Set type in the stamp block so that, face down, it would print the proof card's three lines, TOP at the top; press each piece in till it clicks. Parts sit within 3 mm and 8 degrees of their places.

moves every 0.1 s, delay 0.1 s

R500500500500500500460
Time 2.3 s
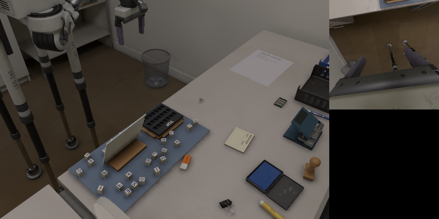C541 R471622496500600500441500419110e424586570

R499502495500495500460
R498505487500488500460
R496512479500483500500
R495520473500479500460e516495492
R496522478500482500460e519504494
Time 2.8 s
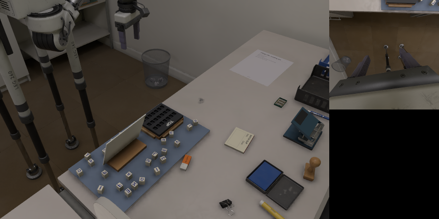C541 R469629487500600500466500406070e428582567

R498518488500489500460
R499510496499495500460
R500504499499499500460
R500500500500500500464
hold
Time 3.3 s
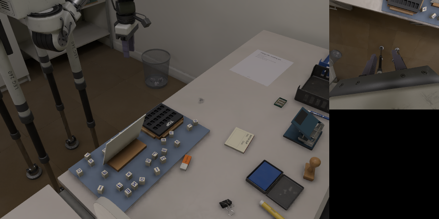C541 R469632485500600500473500404022e431583566

hold
R500500500
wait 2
R506506491500494500500e512501494
R514512479500487500500e529506488
R523517463500482500500e547507475
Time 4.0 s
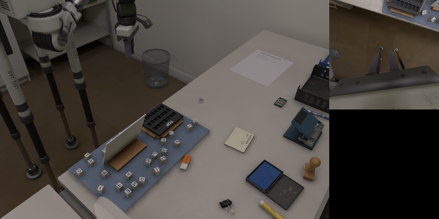C541 R473636478500600500485500401022e437584563

R531520450500478500500e558508463
R534522444500478500500e557504453
R535522444500479499500e554513450
R535522444499479499500e547516450
R535523444499479499500
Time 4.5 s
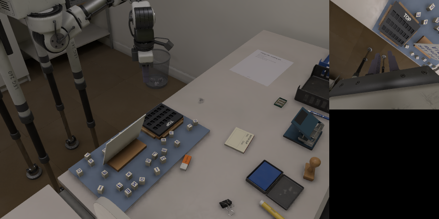C541 R491648448499600500526500403022e466590538

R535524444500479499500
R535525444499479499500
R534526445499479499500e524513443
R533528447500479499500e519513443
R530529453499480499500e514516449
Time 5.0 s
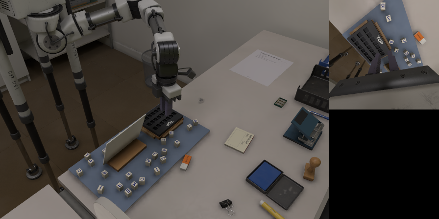C541 R507661421499600501558501419022e481596507

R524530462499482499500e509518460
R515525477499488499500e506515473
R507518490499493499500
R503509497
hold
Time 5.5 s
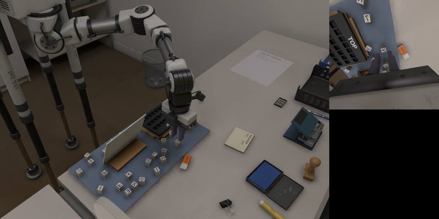C541 R514673410500600500574500432022e484603495

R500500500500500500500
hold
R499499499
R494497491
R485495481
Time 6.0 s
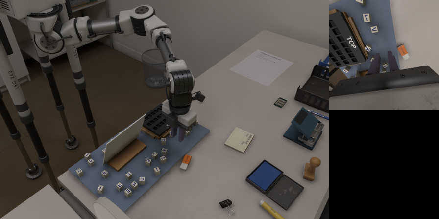C541 R513672408500600500574500432022e484603493

R474495466500501500500e499495475
R465495454e498495463
R460496448e496497457
R459497448e494500455
R460498448500501500500e491502453
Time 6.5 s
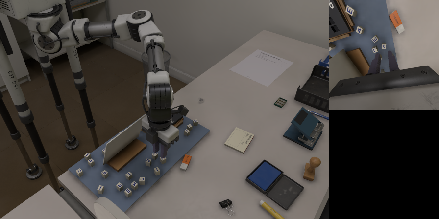C541 R492669382500600500573500432022e482602474

R461499449e488502451
R464502454e487504456
R470505461e487506463
R480507474
R489507486
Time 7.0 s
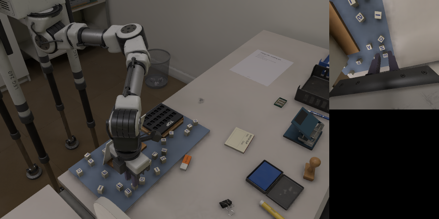C541 R477671362500600500572500431022e475604452

R496505494
hold
R500500500500501500500
hold
hold
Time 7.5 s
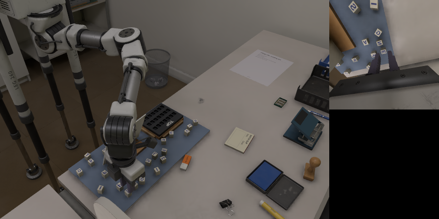C541 R476672361500600500572500430022e474605451

R500507501
R499514501
R499517501
R499515500
R500510500
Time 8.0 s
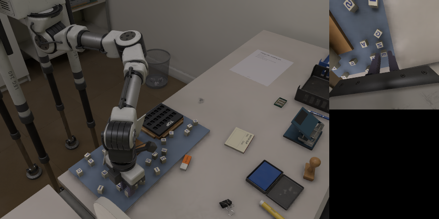C541 R476679361500600500572500430022e475609451

R500505500
R500502500
hold
hold
hold
R500500500500500500478
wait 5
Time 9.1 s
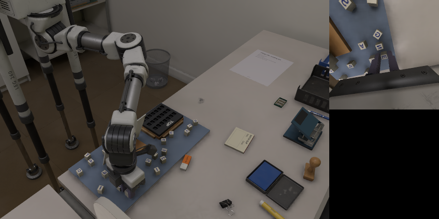C541 R476680361500600500572500430022e475610451

hold
hold
R500494500e499493500
R500484500
R503478504500507500500
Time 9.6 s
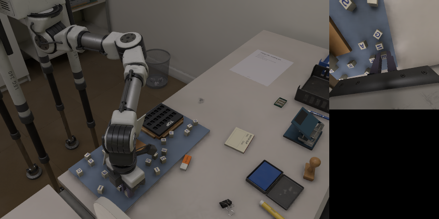C541 R476677361500600500572500430015e475607451

R507477511500520500500
R514480521500532500500e508490521
R521485531500541500500e511491532
R526489540500546500500e513495539
R527492544500547500500e513501543
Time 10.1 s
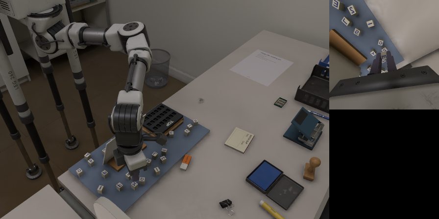C541 R485667374500600500518500402015e480603465

R527494546500547500500e511503544
R527496548501548500500e507500545
R527497550501548500500e505502545
R526498550501547500500e503504544
R524499550500547500500e500503546
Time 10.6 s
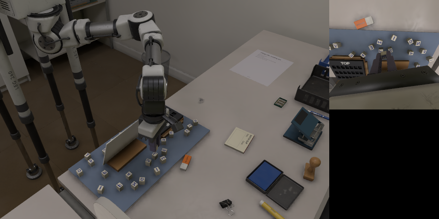C541 R498665398500600500441500419015e484604490

R522500551500548500500e497503547
R521500552500548500500e495504545
R518501552501547499500e493505543
R515503551501547499500e491506542
R512504549500548500500e489505540
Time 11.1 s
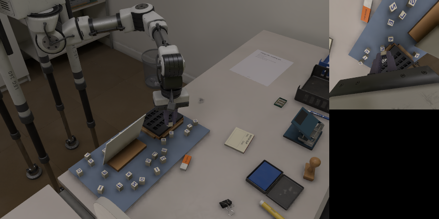C541 R509665426500600500400500495015e481607515

R508505544500545500500
R504505536501539500500
R502505524501529500500
R500506513500519500500
R500504505500511500500
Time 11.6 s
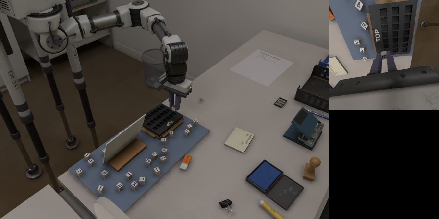C541 R513668445500600500421500561015e476610529

hold
R500500500
hold
hold
R499506500e499499502
R498512500
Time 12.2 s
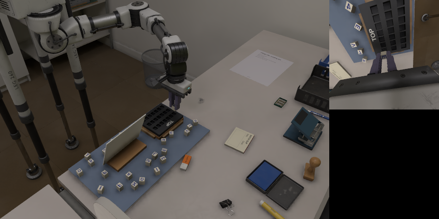C541 R513670446500600500425500566015e476611529

R499511500
R500509500
R500508500
R500507500
R500505500
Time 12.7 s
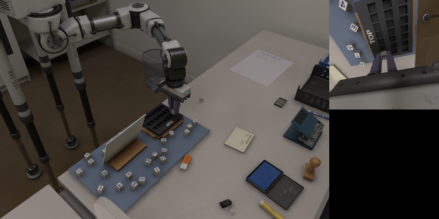C541 R512675446500600500425500566015e476613529

R500505500
hold
hold
R500504500
R500507500
R500508500
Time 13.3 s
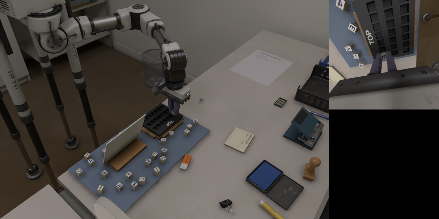C541 R512676446500600500425500566015e476614529

R500509500
R499509500
hold
R500505500
R499502500
R499501500
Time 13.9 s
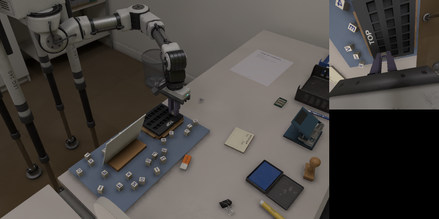C541 R512676446500600500425500566015e476614529

hold
hold
R499501500500500500510
R499501500500500500506
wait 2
R501495500
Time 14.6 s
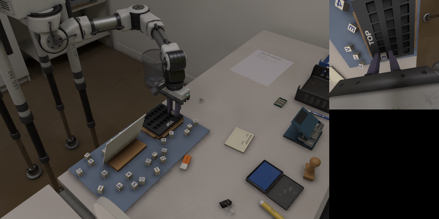C541 R512676446500600500425500566021e476614529

R501486500e500491499
R503479496e502487494
R506478488500501500500e505487487
R514482475500502500500e511490472
R523487460500502500500e516495456
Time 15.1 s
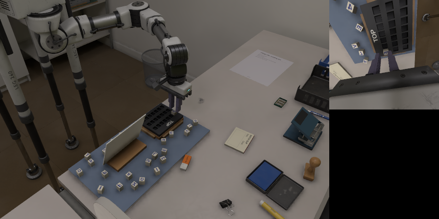C541 R514668443500600500425500566021e478609523

R524497456500502500500e515500453
R520510463500502500500
R513518476
R507518489
R502512497
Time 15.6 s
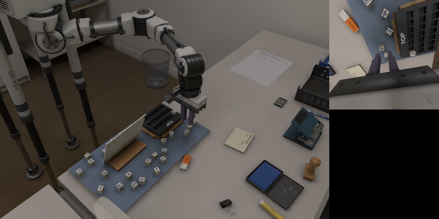C541 R524670424500600500427499569021e484612505

R500506500
hold
R500500500500501500500
hold
hold
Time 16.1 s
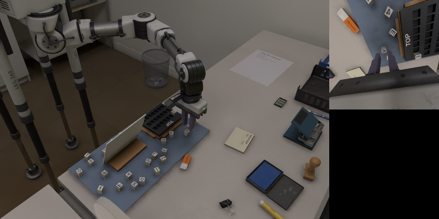C541 R524673424500600500428500569021e484613505

R500507500
R500513500
R499516500
R500514500
R500510500e500503500
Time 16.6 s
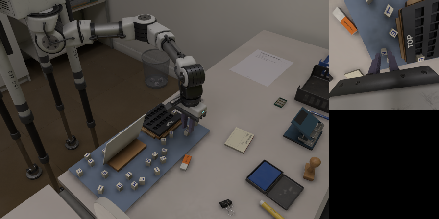C541 R524679424500600500428500569021e484616505

R500506500e499499502
hold
hold
hold
R500500500
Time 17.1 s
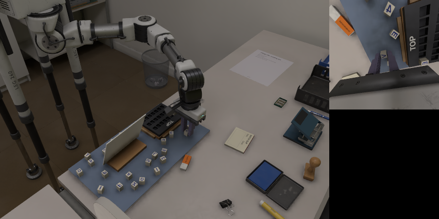C541 R524680424500600500428500569021e484616505

R500500500500500500479
hold
hold
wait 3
R500499500
R500491500
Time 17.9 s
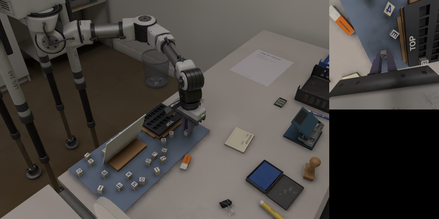C541 R524680424500600500428500569015e484616505

R498481500
R488474501500499500500
R475472502
R461478503500498500500e495484518
R451489504e495489518
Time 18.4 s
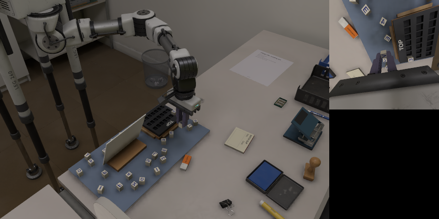C541 R511667425501600500426501568015e482610510

R452498504500498501500e495495517
R460503503500498501500
R473505502500498501500
R485505501
R493504501
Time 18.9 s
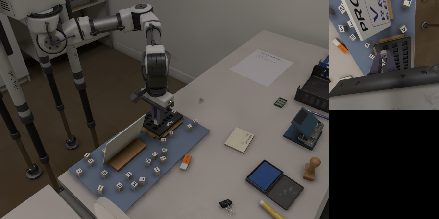C541 R495669427500600500424500566015e481609516

hold
hold
hold
R500505499
R500511499
R500512499
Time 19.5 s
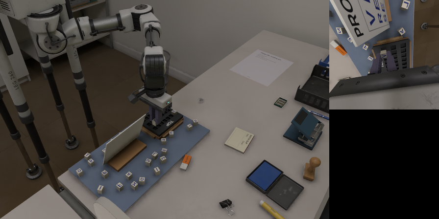C541 R495671426500600500425500566015e481611516

R500509500
R500507500
R500506500
R500506500
R500505500
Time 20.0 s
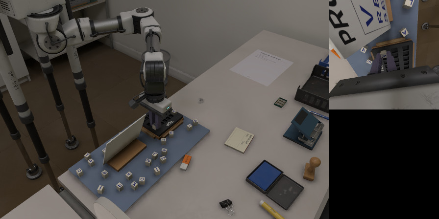C541 R495675426500600500425500566015e481613516

R500503500
hold
hold
R500505500
R500507500
R500508500
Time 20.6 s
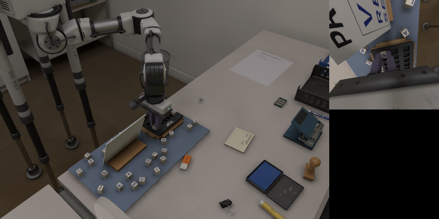C541 R495676426500600500425500566015e481614516

R500509500
hold
hold
R500506500e500498500
R500502500
hold
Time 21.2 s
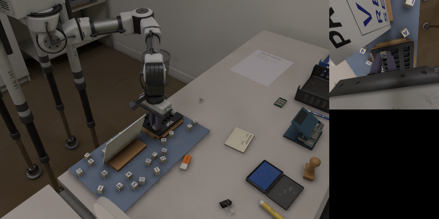C541 R495676426500600500425500566015e481613516

hold
R500502500500500500510
R500502500500500500506
hold
hold
R500494500
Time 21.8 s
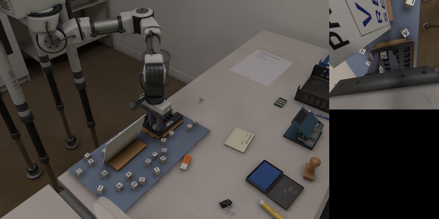C541 R495676426500600500425500566025e481613516

R500483500
R502477497500493500500
R506477493500480500500
R511481486500468500500e503486483
R513486480500459501500e504486477
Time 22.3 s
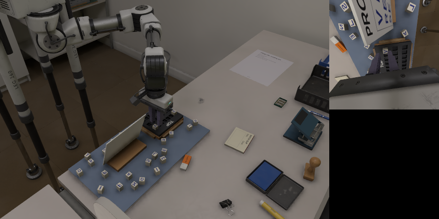C541 R497667424500600500413500549021e482607513

R512491474500453501500e505490471
R509494471500452500500e505494469
R506497470500452500500e504495468
R504498469500452500500e502494470
R501499468500452500500e501495469
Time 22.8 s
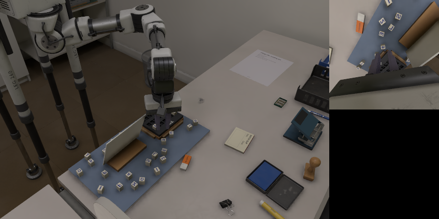C541 R502663409500600500407500464021e484603496

R498501468500452500500e500496470
R497503468500451500500e499498470
R495504469500451500500e498498471
R494506470500452500500e497499472
R493509471500452499500e497502471
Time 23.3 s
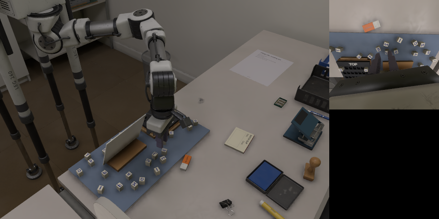C541 R500664392499600500472500404021e483602479

R493512474500455500500e497505474
R493515479499461500500e497504481
R495515486500470500500
R497513493500480500500
R499510498500489500500
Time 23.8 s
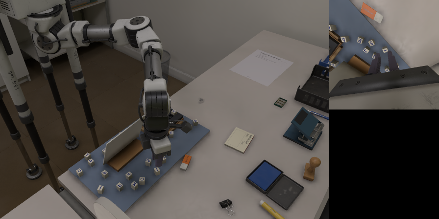C541 R497671381500600501541501409021e481605469

hold
hold
hold
R500506499
R500513499
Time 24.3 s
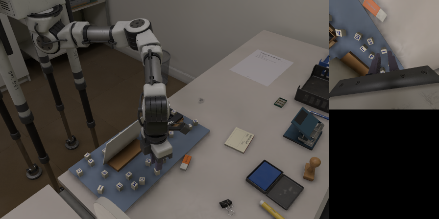C541 R497673380500600500547500412021e481606469

R499516500
R499514500
R500510500
R500506500
hold
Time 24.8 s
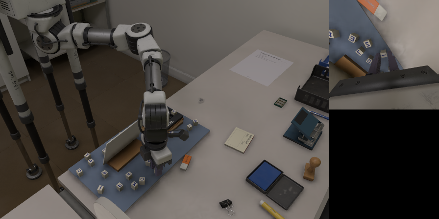C541 R496680380500600500547500412021e482609469

hold
hold
R500500500500500500479
hold
hold
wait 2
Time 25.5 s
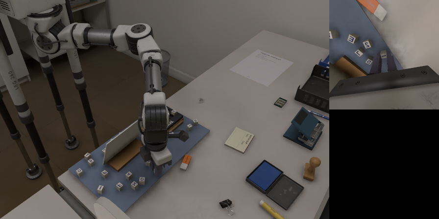C541 R496680380500600500547500412015e482610469

hold
R501495501500502500500
R502485502500507500500e500491502
R506478508500518500500e500486508
R511476517500534500500e502489517
R513480525500546500500e504494524
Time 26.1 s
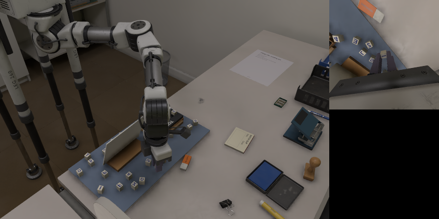C541 R499672384500600500519500402015e482605473

R512483530500550500500e504495529
R509488533500551500500e503497533
R506490535500551500500e502497534
R502492536500551500500e501498534
R499494537501551500500e499499536
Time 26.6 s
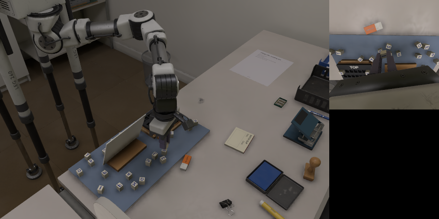C541 R503666400500600500438500421015e484603491

R497495536501551500500e498501535
R495497536501551500500e497503535
R493500535500551500500e496505534
R492503534500551500500e494505534
R492505530500548500500e494507529
